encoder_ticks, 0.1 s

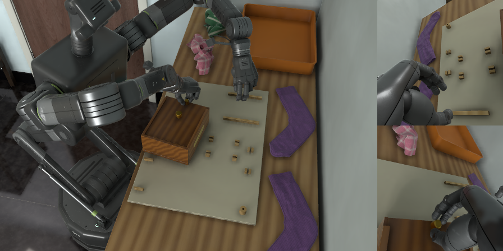R joints 133 2 -109 112 87 -29 45, 336 177 109, -1 5 -100, 26 96 4, 13, tips 15 34 124, 24 62 125, 6 63 125, -10 43 56, -22 42 51. L joints 143 65 -124 107 113 -53 -10, 501 261 161, 0 0 -100, -70 71 0, 32, tips 15 -23 124, 24 -70 125, 7 -70 125, -10 -40 66, -21 -39 60. Torso joints 168. Camera 866 -647 1074, -35 56 -75, 85 53 0
3561,2068,803,3320,3041,1716,2557,13,15,34,124,24,62,125,6,63,125,-10,43,56,-22,42,51,3674,2785,636,3271,3336,1441,1937,32,15,-23,124,24,-70,125,7,-70,125,-10,-40,66,-21,-39,60,168

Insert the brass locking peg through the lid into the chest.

3590,2106,849,3329,3130,1679,2490,41,15,18,124,23,76,125,6,77,125,-10,41,62,-22,41,54,3674,2785,636,3271,3336,1441,1937,33,15,-23,124,24,-71,125,7,-70,125,-10,-40,66,-21,-39,60,168
